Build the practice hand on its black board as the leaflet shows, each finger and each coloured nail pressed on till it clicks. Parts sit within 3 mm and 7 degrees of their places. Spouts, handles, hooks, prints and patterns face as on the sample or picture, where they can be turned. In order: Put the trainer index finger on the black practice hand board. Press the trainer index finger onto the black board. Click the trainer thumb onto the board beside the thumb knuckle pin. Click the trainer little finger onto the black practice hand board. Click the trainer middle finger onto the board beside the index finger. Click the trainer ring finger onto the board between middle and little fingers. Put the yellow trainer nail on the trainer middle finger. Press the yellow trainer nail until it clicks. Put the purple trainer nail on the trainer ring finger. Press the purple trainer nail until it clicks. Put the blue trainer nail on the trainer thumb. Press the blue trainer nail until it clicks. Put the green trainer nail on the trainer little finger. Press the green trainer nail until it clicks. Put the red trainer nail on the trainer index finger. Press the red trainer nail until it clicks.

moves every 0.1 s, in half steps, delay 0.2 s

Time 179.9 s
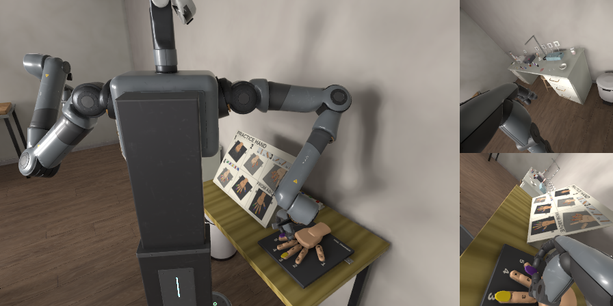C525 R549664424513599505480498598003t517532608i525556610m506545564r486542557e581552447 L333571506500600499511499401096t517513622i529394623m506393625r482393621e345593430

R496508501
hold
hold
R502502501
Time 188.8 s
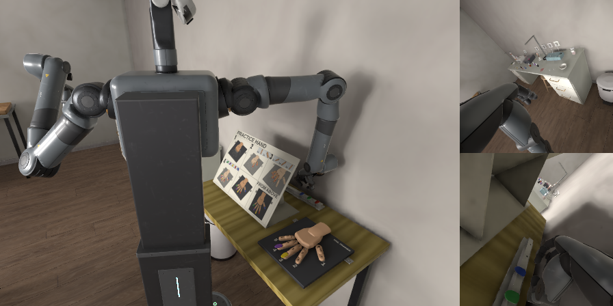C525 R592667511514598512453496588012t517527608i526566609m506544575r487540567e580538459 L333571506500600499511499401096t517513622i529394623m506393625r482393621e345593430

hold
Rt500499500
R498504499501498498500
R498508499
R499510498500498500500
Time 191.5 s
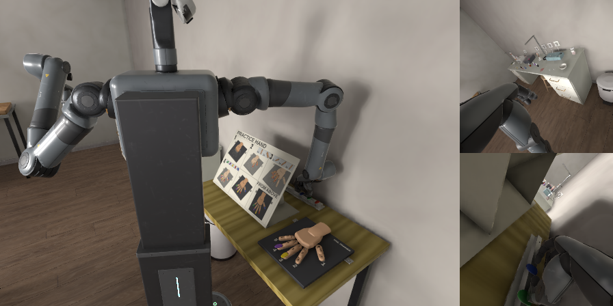C525 R591674511515598513450496587009t517529608i525564609m506544575r487540567e580545461 L333571506500600499511499401096t517513622i529394623m506393625r482393621e346593429

Ri499495500
Rt500501500i499495500
Rt500502500i499495500
Rt500499500i500499500
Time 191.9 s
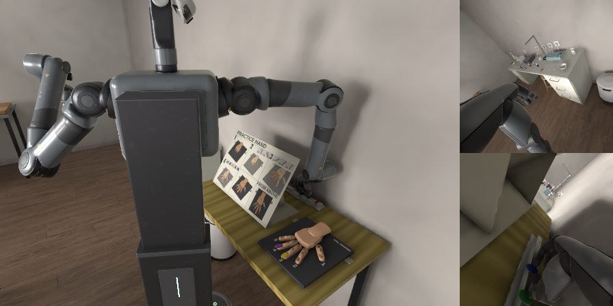C525 R591674511515598513450496587004t517531608i525558609m506544575r487540567e580545461 L333571506500600499511499401096t517513622i529394623m506393625r482393621e345593429

Rt501503498i500497498m500500499r500500499
Rm500500498r500500498
R500498500t501505498i500496498m500500497r500500497
R500490500i500495498
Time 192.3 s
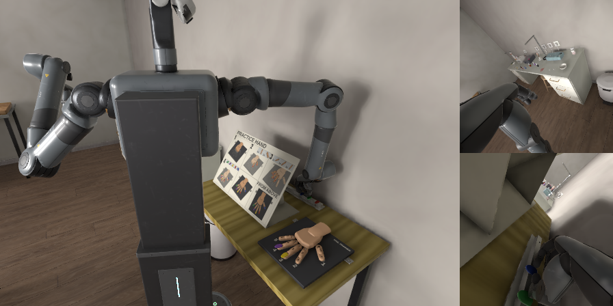C525 R591674511515598513450496587003t517531607i525557609m506544574r487540566e580545461 L333571506500600499511499401096t517513622i529394623m506393625r482393621e346593429

R501480498t501505499m500500498r500501498
R504472495500498500500t501506498i500494497m500500498r500501498
R508464488500494500500t501507498i499493497m500500498r500501498
R512454474500490500500t501508497m500500498r500500498
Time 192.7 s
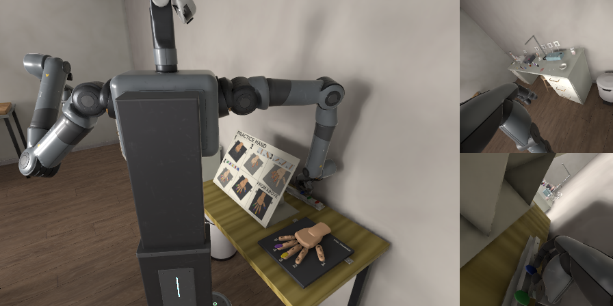C525 R591671510515598513450496586003t517531608i525556609m506544571r487541563e580541460 L333571506500600499511499401096t517513622i529394623m506393625r482393621e345593429

R516450459500486500500
R515452442499484502500t502510496i500491495m500500498r500500499
R511458424499482502500
R506468412500478500500t502511495i499490494m500500498r500501498
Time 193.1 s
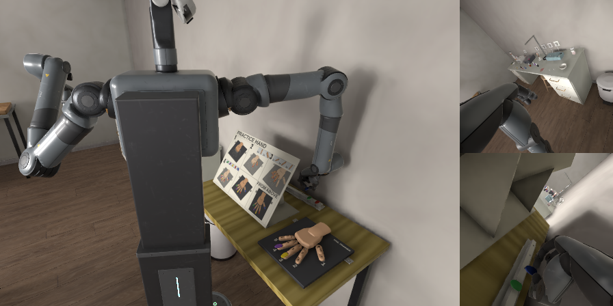C525 R594660502514598514442496581002t517531608i525556609m506544569r487541561e580531457 L333571506500600499511499401096t517513622i529394623m506393625r482393621e345593429

R503478403500478500500
R497488399499478502500t502513494i499489493m500500498
R493494400499478502500
R489498399500478500500
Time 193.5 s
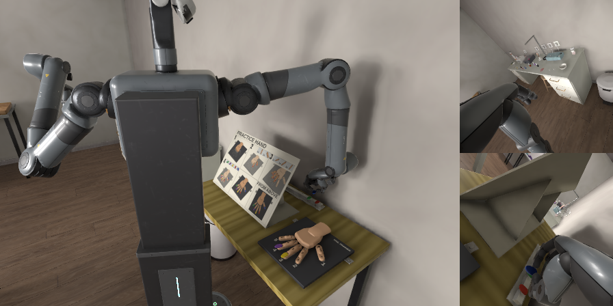C525 R595655482511598516429496571002t516531608i525556609m506544567r487542559e579526454 L333571506500600499511499401096t517513622i529394623m506393625r482393621e346593429

R485500400500480500500t503514493i499487492m500501499r500500499
R482504401499480502500
R480504401499480502500t503516492i499486491m500501499r500501498
R477506400500480500500
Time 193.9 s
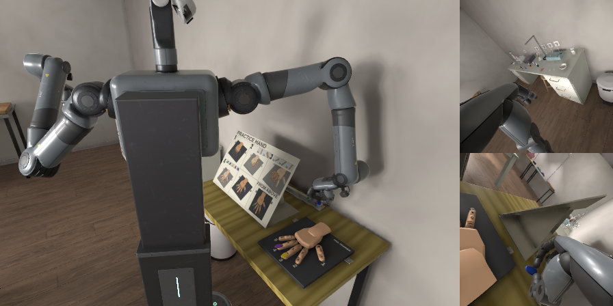C525 R592655460508598518419496558003t516531608i525556609m506545565r487542558e579527453 L333571506500600499511499401096t517513622i529394623m506393625r482393621e346593429

R476506402498480499500
R474504403498478499500
R471504404500478500500m500500499r500500499
R469508406499478502500
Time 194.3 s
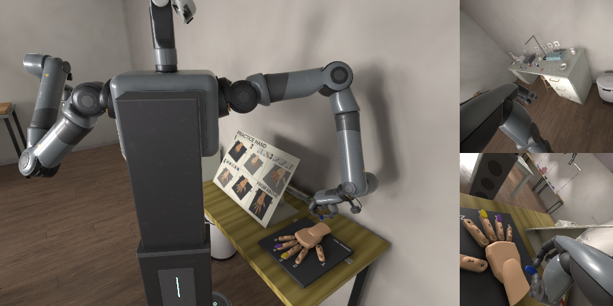C525 R586656438506598519411497545003t516532608i525556609m506545565r486543557e580531450 L333571506500600499511499401096t517513622i529394623m506393625r482393621e345593429

R471512413499480502500
R480520426498482499500e503536488
R485528442498486499500e503542490
R493536459500490500500
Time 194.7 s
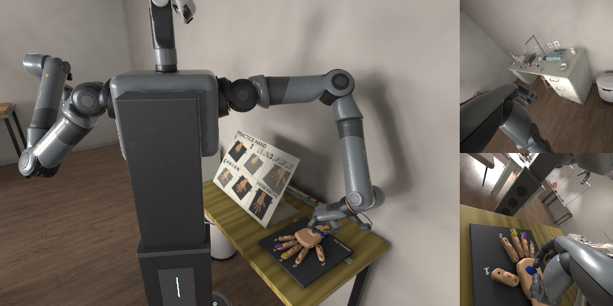C525 R580659419502598519405496531003t516532608i525556609m506545564r486543556e581538447 L333571506500600499511499401096t517513622i529394623m506393625r482393621e346593429

R499538466500494500500
R504530480498496499500
R503518490
R501508496
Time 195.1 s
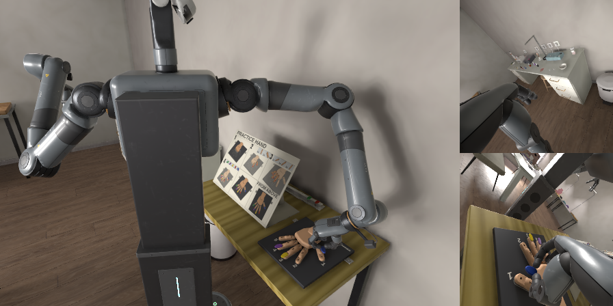C525 R580667412501598519403496525003t516532608i525556609m506545564r486543556e581547444 L333571506500600499511499401096t517513622i529394623m506393625r482393621e345593429

hold
hold
hold
R501502502
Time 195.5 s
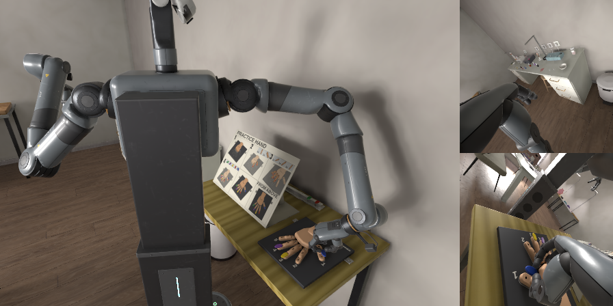C525 R580668411501598519403497525003t516532608i525556609m506545564r486543556e581548443 L333571506500600499511499401096t517513622i529394623m506393625r482393621e345593429

R503506503
R503510505500498500500
R503510505
R501510502
R499512502
